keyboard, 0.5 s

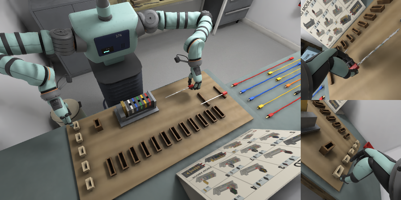R -340 551 303, 0 100 0, 46 0 -89, 34, tips 13 8 104, 13 71 105, 5 37 62. L 211 581 514, -9 99 10, -45 -13 88, 11, tips 13 -27 104, 18 -50 105, 4 -51 105. Camera 646, 0 81 59, 100 1 0

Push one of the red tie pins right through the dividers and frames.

R> x1 L> a4 s2 x11 index 1 -3 1
